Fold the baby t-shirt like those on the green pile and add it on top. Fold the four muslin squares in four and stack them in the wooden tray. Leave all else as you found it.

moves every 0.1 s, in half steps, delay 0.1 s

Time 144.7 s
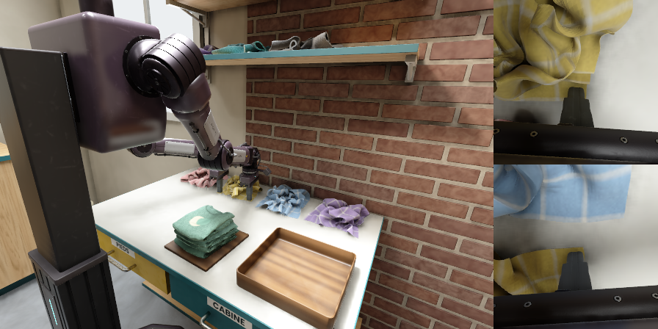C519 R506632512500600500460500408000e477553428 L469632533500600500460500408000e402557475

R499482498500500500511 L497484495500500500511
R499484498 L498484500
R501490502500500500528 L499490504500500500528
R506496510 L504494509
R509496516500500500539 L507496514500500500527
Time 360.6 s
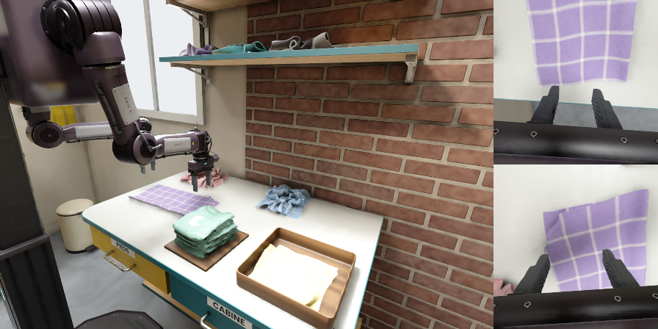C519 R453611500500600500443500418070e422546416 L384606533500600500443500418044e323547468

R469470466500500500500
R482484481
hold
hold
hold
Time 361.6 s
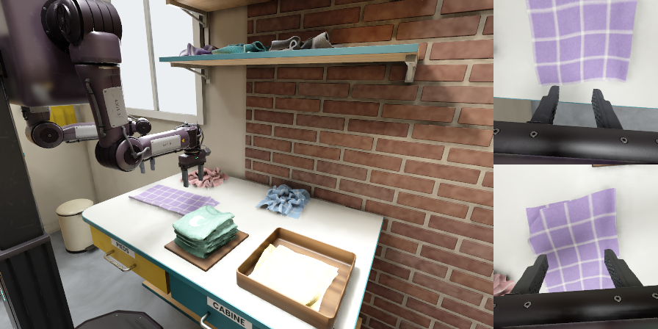C519 R446605494499600500444499417075e416547409 L383606533500600500444500417044e323547467

B498481542
B498477552
B497473559
R500500498 B497470566
B497468571
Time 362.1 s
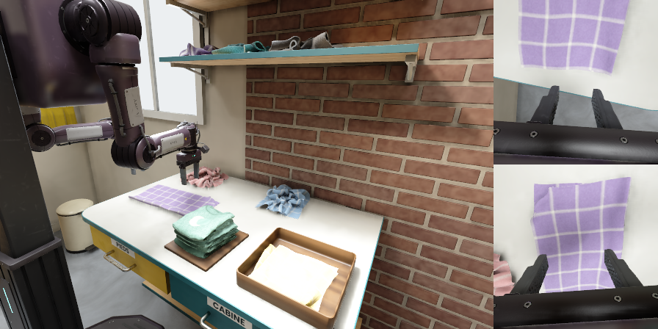C519 R440605502499600499462499407075e429547414 L371606527500600500462500408044e325547449

B498467574
B497466576
B497465576
B497466575
B498468572
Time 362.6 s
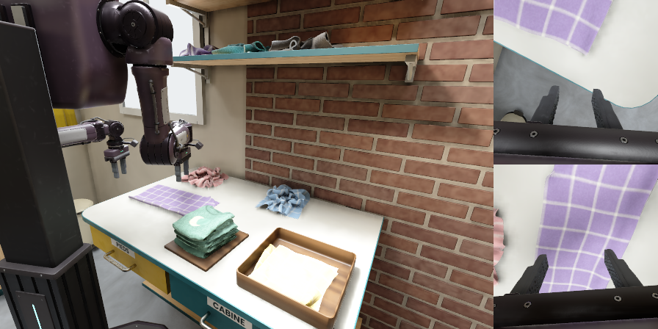C519 R430605510500600499487499401075e441547422 L356606517500600500487500401044e331547431

B498470567
B497472560
B497476553
B498480544
B499485534
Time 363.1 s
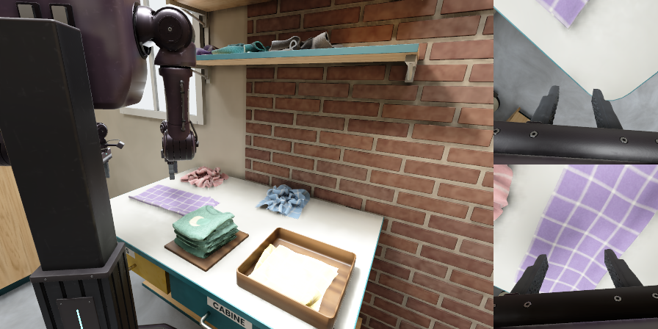C519 R419605516500600499512499401075e451547433 L346606504500600500512500401044e343547415

B499489524
B499494513
hold
hold
R502500500500494500500 L515500495500494498503 B500500500
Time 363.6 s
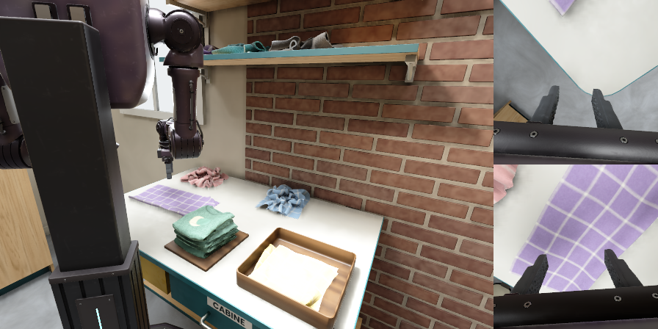C519 R415605517500600499520499402075e453547437 L343606500500600500520500402044e347547410

R505504503500486500500 L538504494502486499506
R511506507500478500500 L559506493502478499500
R516508510500472500500 L570506491503472497510
R516508512502470500500 L576506491503470497500
R514510511502470500500 L574506490503470497504
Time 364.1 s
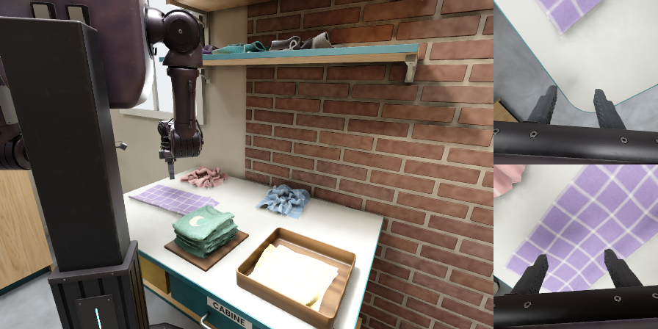C519 R416606519500600499536499407075e454547438 L354608498502600502535501406054e348547408

R512510511500470500500 L574508490503470495500
R512508509500472500500 L574508490503470495504
R512508509500472500500 L574508490503472497500
R512508511500470500500 L572506490503472497504
R512508511502470500500 L574508490503470497500
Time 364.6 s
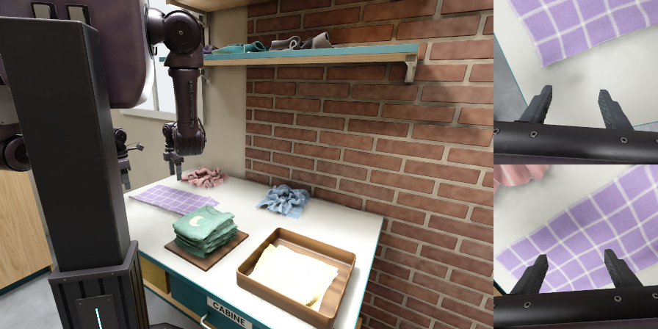C519 R420609522500600499560499420075e455546442 L375610496504600505561502420062e348547407

R514508509502472500500 L574508492503470497504
R514508509500472500500 L574506492505472495500
R512508511500470500500 L574506490505472495504
R512508511500470500500 L572506490503472497500
R512508509500472500500 L570506491503472497500
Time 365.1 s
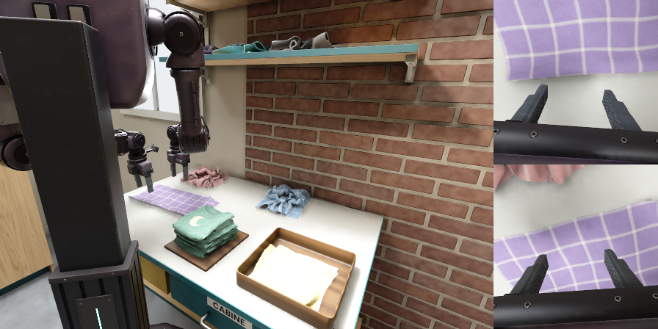C519 R424612526500600500581500441075e458545447 L396612494505599510581502441074e349547410

R509506506500478500500 L559506493503476497500
R505504505502484500500 L543502493503482497500
R504502501500490500500 L522500495
L505500497500498498503
hold
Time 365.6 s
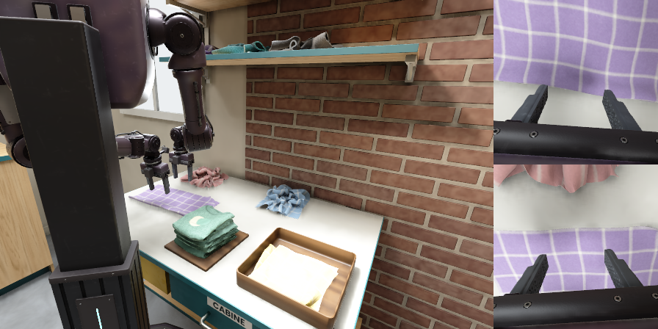C519 R426614528500600500591500458075e460544451 L410614493505599513591501458074e354547414

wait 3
R499498498
hold
R497498497
hold
R497498497
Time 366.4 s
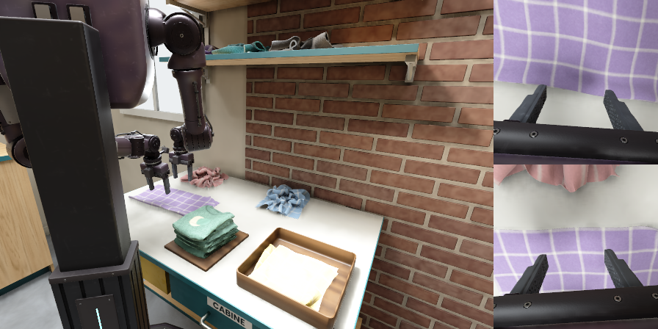C519 R426614528500600500591500458075e460544451 L410614493506599513591500458077e354547414

hold
hold
R502510499 L501510496
R504524499502500500500 L501524494
R504536499 L501536494
R504544501 L503544495
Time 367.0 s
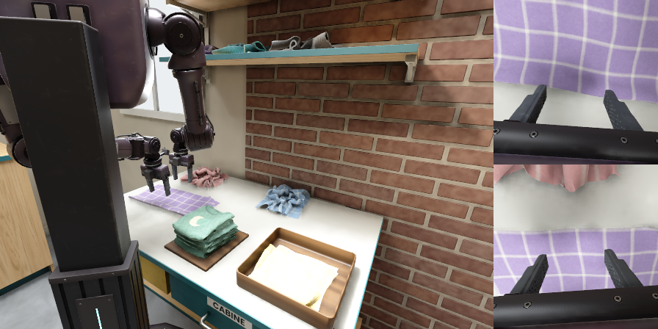C519 R426617528500600500591500458075e461544452 L410617493506599513591500458077e355547414

R502548500 L501548496
R502546499 L499548498500500500500
R500538498 L499540498
R499528498 L499528498
R499514496 L499514498500500500497
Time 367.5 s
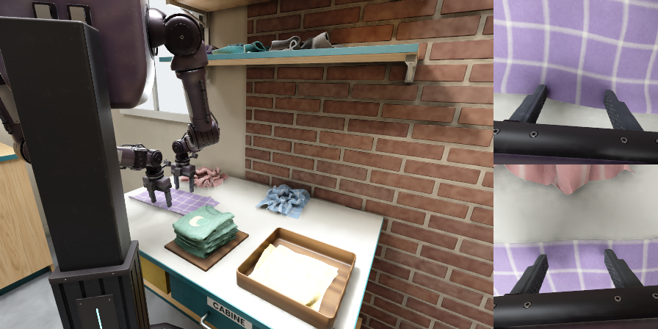C519 R427630528500600500591500458075e465542457 L411630492506599513591500458077e359546415

L499502498500500500496
L498498500500500500509
hold
hold
hold
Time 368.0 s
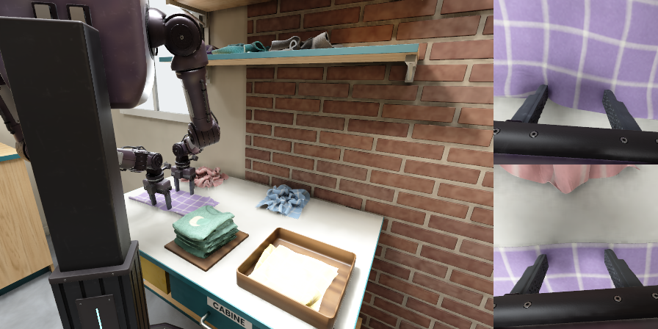C519 R427631528500600500591500458075e465542457 L411632492505599512591500458073e359546416

hold
hold
hold
L499498498
hold
L497498497
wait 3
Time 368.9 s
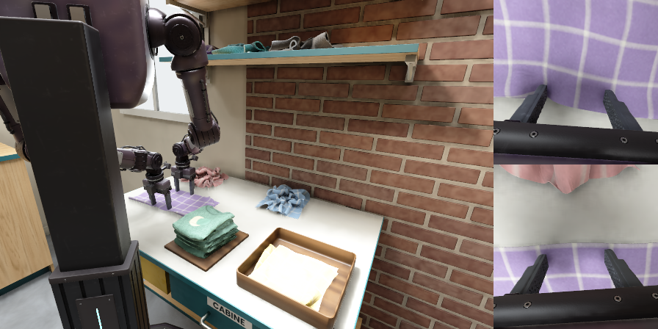C519 R427631528500600500591500458075e465542457 L410631492505599512591500458076e359546416

R499500498 L500500498
R499502498 L500504498
R499504498 L500506500
R499504498 L498508500
R500506498500500498493 L499510498500500500493
R500508498
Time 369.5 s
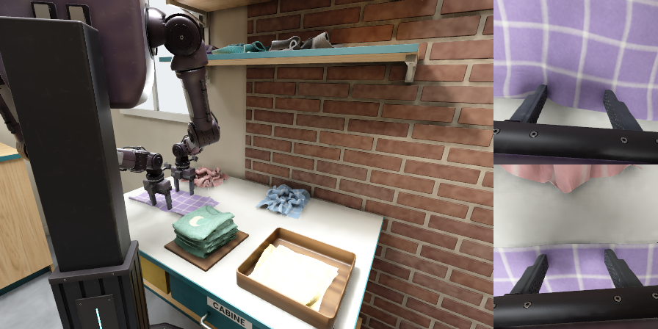C519 R427632528500600501591500458075e465542457 L411632493506599512591500458076e360546416

L497508497
R500508498500500502504 L497508497500500500504
L497510497
R499506496500500500500
R499506498500500500494 L497510497500500500494
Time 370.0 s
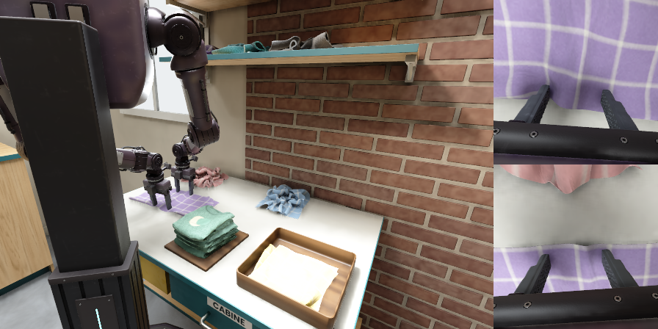C519 R427632528500600501591500458069e465542458 L411632493506599513591500458069e360546416

hold
R501508496
R501508496500500500504 L497508497
R501506496
hold
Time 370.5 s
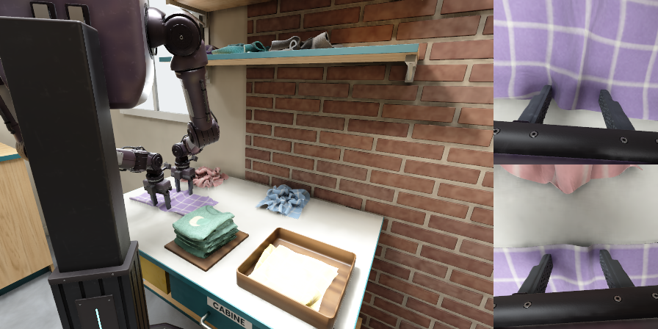C519 R427632528500600501591500458063e464542458 L411632493506599513591500458063e360546416

R501506496500500500493 L497510495500500502493
R501508496
hold
R501506496500500500504
hold
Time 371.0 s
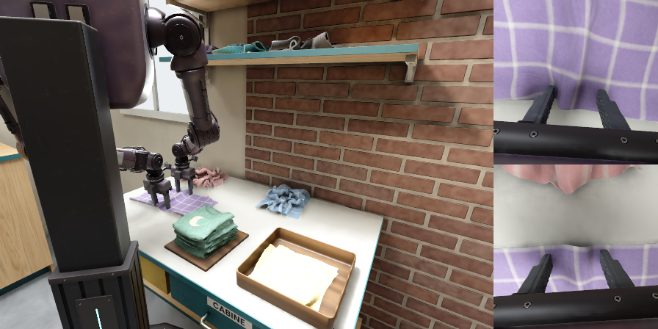C519 R427632528500600501591500458062e465542458 L411632493506599513591500458056e360546417

hold
R501508496500500500494 L495510497500500500494
hold
hold
R501506496
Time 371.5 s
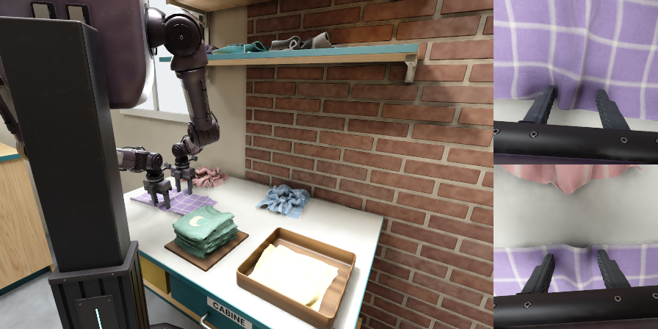C519 R427632529500600501591500458057e465542458 L411632493506599513591500458051e360546416

L497510495
hold
R501508494500500500493 L497510495500500500493
hold
hold
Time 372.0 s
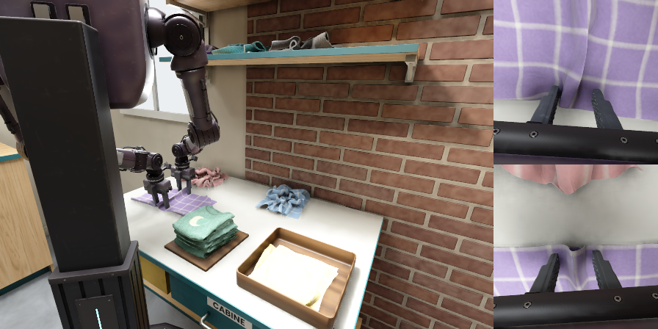C519 R427632529500600501591500458043e465542458 L411632493506599513591500458044e360546416

hold
R501506494500500502494 L495510495498500501494
hold
R499508496
hold
R499508496498500500493 L495510495500500500493
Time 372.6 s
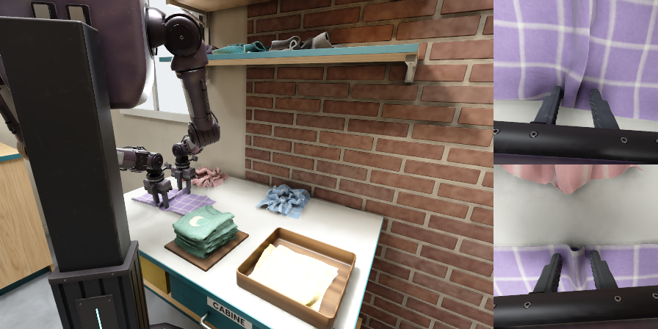C519 R427632529500600501591501458038e465542458 L411632493506599512591500458038e360546417

hold
hold
hold
R501508496500500500494 L495510495500500502493
hold
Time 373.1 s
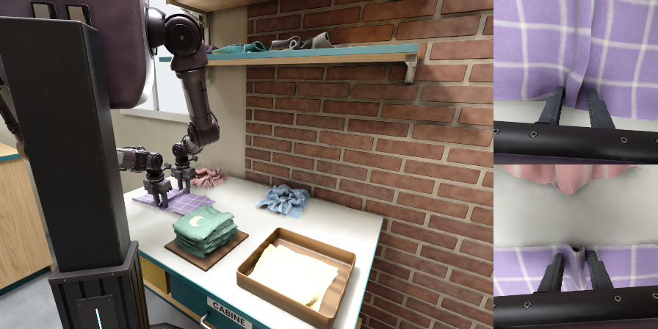C519 R427632529500600500591500458026e464542458 L411632493506599513590500457026e360546417

L495510495
R501506494
R501506494500500500493 L495510495500500500494
R499508496
hold
hold
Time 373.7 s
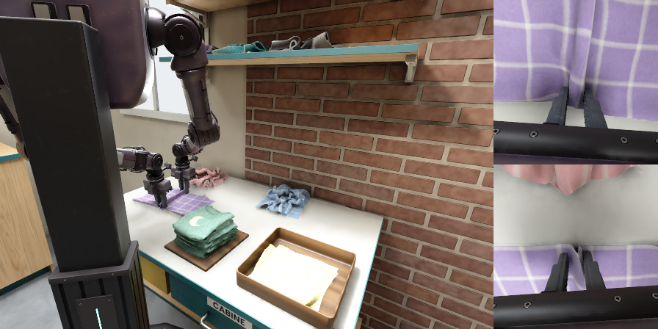C519 R427632528500600501591500458019e465542458 L411632493506599513590500457019e360546416

R499506496500500500493 L495512495498498501493
hold
R501508496 L493510494500500502500
hold
R501508496500500500494 L493510494500500500493
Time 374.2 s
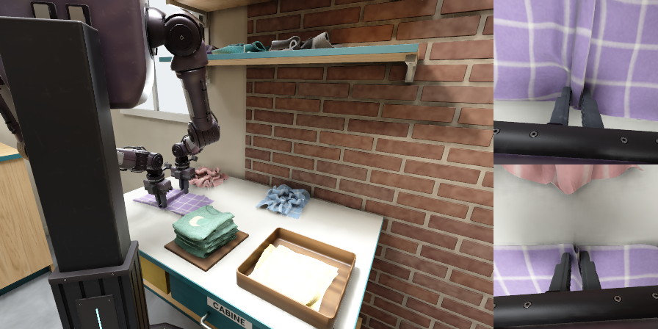C519 R427632529500600501591500458012e465542458 L411632493506599513591500458014e360546417

R501508496500500500494 L493510494500500500493
hold
R501506494
L496512493498500501500
R501508494
L496510493
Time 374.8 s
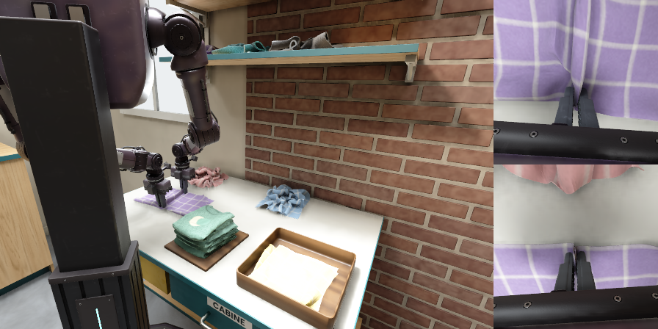C519 R427632529500600501591500458004e465542458 L411632493506599513591500458006e360546416

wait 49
R501510494498500500497 L496512493500500502497
hold
hold
R503508495500502500504 L496512493498500500504
hold
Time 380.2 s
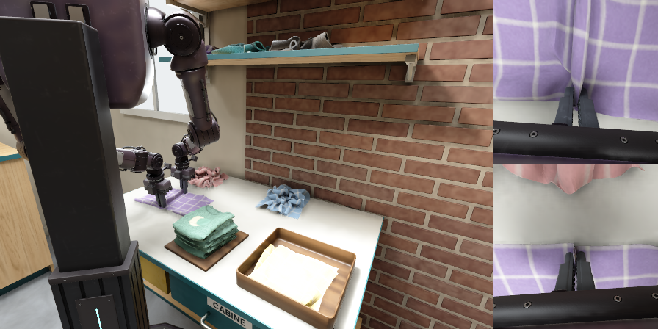C519 R427632529500600501591500458003e465542458 L411632493506599513591500458006e360546417

L496512493498500501504
hold
hold
hold
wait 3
Le488502507
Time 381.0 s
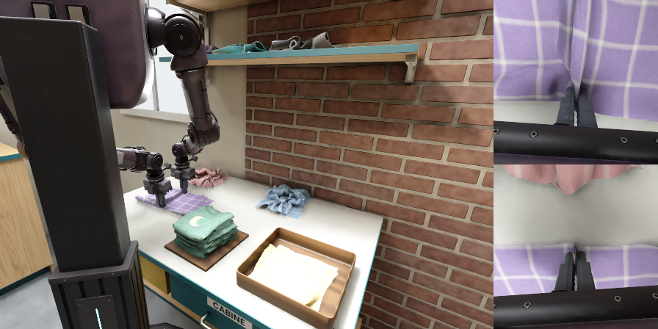C519 R427632529500600501591501458003e465542458 L411632493506599513591500458003e360546417

Le476502513
Le476500515
Le480500516
Re488506489
Re479510477
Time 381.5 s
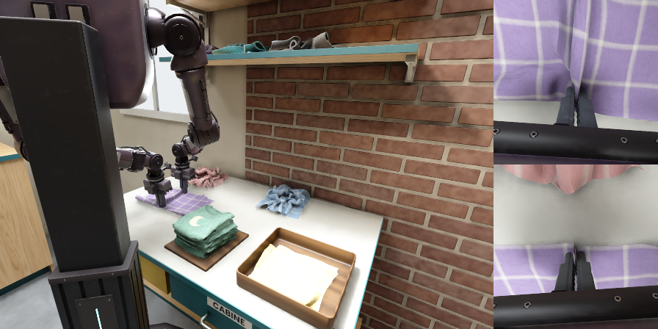C519 R427632529500600501591501458003e465542458 L411632493506599513591500458003e355546420

Re475510476
Re474508478
Re476508480
R501506494e477506482 L496508493
R503494495e487504487 L496496491
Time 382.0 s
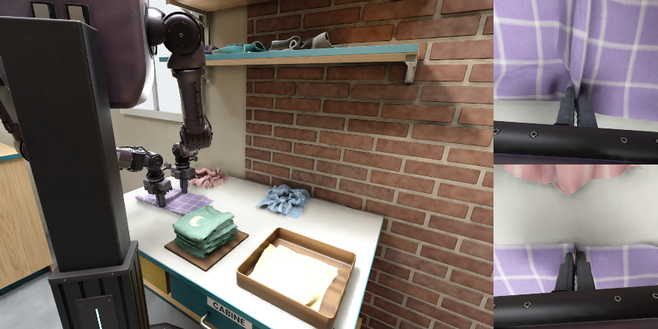C519 R427632529500600501591501457003e459544451 L411632493506599513591500458003e355546420

R503478495e497504487 L496480491
R503456497500500500500 L497458493
R501442494498498500500 L497444493
R501436494 L497440493
R500436498 L497440493
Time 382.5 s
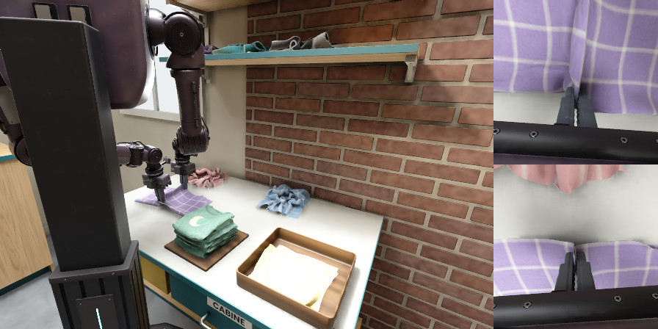C519 R427624528500600500591500458003e457546446 L411624492506599512591500458003e352547417

R500438500 L499440496
R500438500500500502500 L499440498501500502500
R500438500501500502500 L497440497501500504500
R500436498503500503500 L499440498501500504500
R500436498503500503500 L499440496501500504500
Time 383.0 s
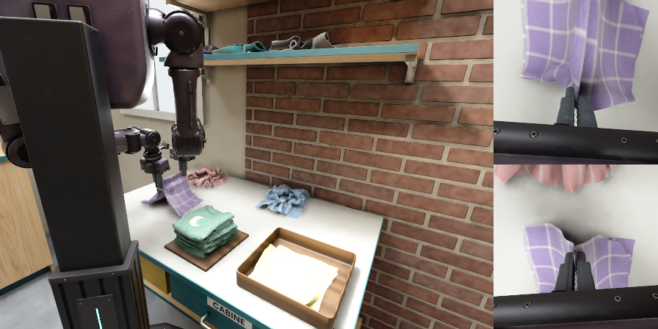C519 R427607528499600500591501458003e454546442 L410607492504599513591502458003e349547416

R502436500501500504500 L499438496501500504500
R500438500501500504500 L499438498501500504500
R500440500 L499442498501500504500
R500448500501500502500 L499452498501500502500
R500460500 L499464498501500502500
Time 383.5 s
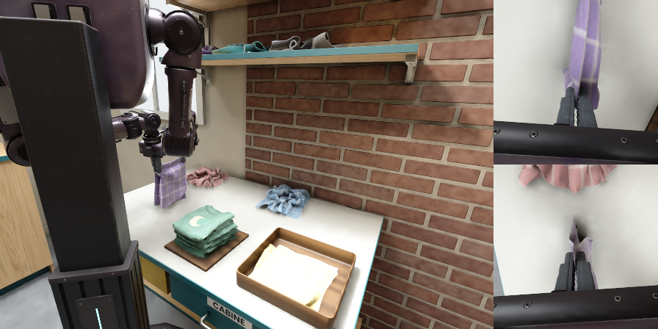C519 R427590527495600501591505459003e448546439 L410590492500599514591506458003e347547420

R500478500 L499480498
R500492500502500500500
hold
hold
hold
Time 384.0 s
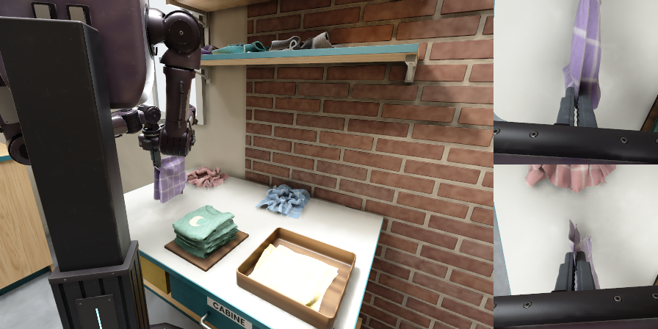C519 R427585527494600502591506459003e445546439 L410585492499599515591507458003e347546421

hold
hold
hold
hold
hold
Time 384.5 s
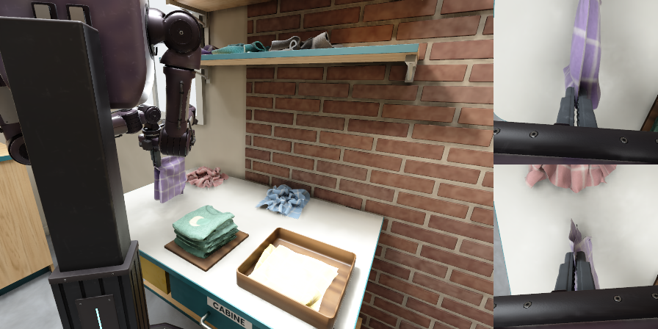C519 R427585527494600502591506459003e445546439 L410585492499599515591507458003e347546421

hold
hold
hold
hold
hold
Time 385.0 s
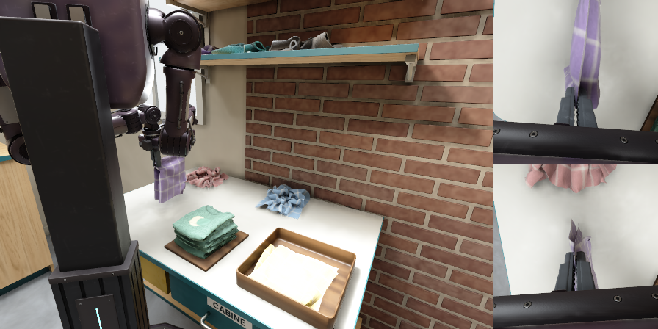C519 R427585527494600502591506459003e445546439 L410585492499599515591507458003e347546421

hold
hold
hold
hold
hold
R486492497504504499500 L483496494504504499500
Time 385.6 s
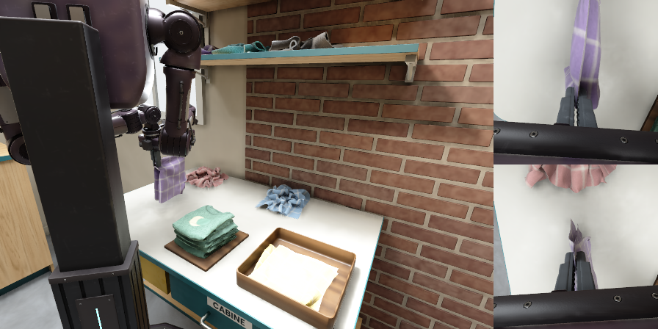C519 R427585527494600502591506459003e445546439 L410585492499599515591507458003e347546421

R471488491506508499500 L465490492509508496500
R460482489508512500500 L450486493513512495500
R453478489510514500500 L439482496515514495500
R457476490510518502500 L440480503513518499500
R464476494507522504500 L445478508507522504500
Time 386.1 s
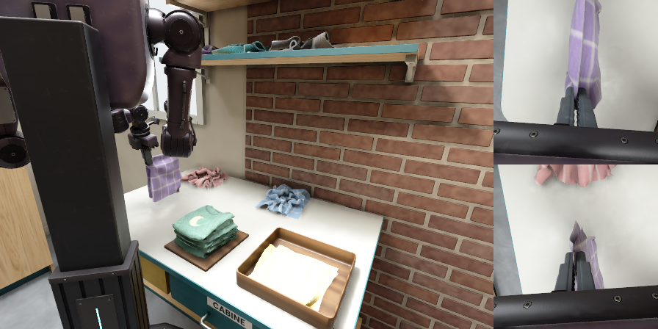C519 R419582526494600508587509452003e448546437 L401582491504597524587508452003e337547414

R470476495505524505500e514500503 L448476513505522505500
R474474496505524505500e512500503 L449474515504522507500
R477474495505522505500e507500504 L451472515506522508500
R479472495505522505500 L453472516507522506500
R480472497505524505500 L455474518505522505500
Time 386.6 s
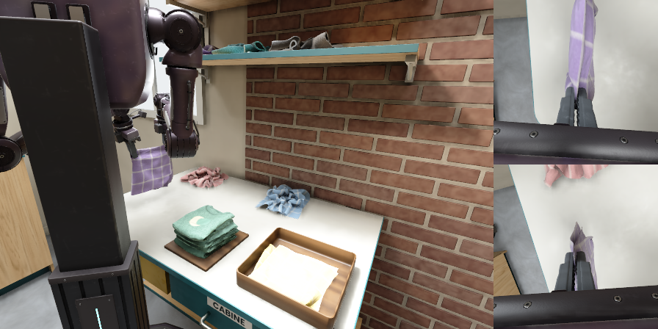C519 R411575524493599515574515435003e451547437 L386575495505596529574516435003e337546405

R484474500505524505500 L459474519504524507500
R487476503506522508500 L462476522504522507500
R487476503506522508500 L466478523504522507500
R489478504505522505500 L468476523504522509500
R489478504505522505500 L469476526504520509500
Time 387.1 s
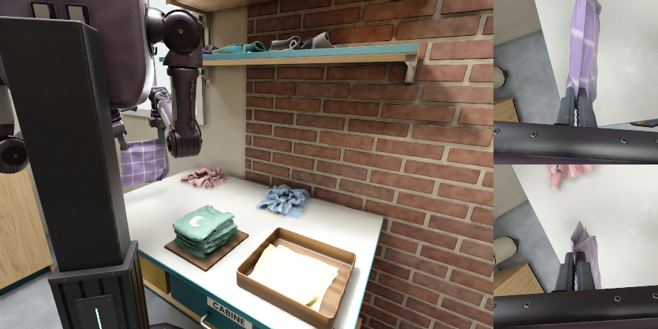C519 R405568525490597522555524420003e453547440 L374568502506595532555523420003e347547404

R491478504505524505500 L471478528504520509500
R491478504505524505500 L472478531504522509500
R493478504505522505500 L476478531504522511500
R495480505505522505500 L478478532504522511500
R495480503505524505500 L481478537504522509500
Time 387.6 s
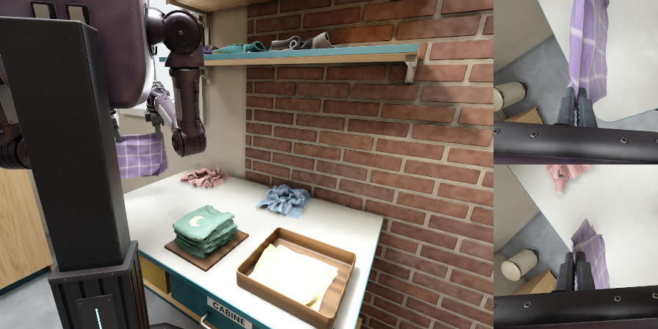C519 R403563526491596528537529412003e456546443 L367563510505594533537529412003e351547410

R495480503505522505500 L483480537502520509500
R495484503505518505500 L489482530503516507500
R498488501503514503500 L495486521503512505500
L498492510
L500496502501502502500
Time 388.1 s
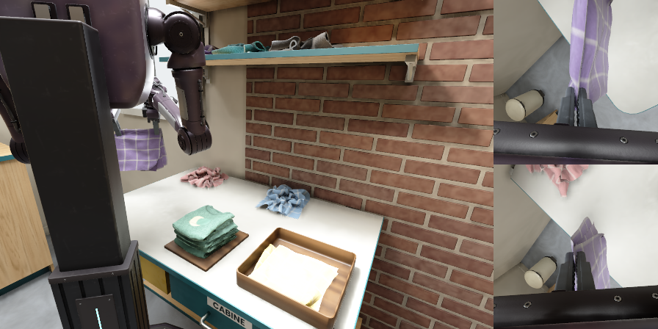C519 R401558528492594533519534408003e459545447 L363558519504594535519533408003e355546419

hold
hold
hold
hold
L500500498
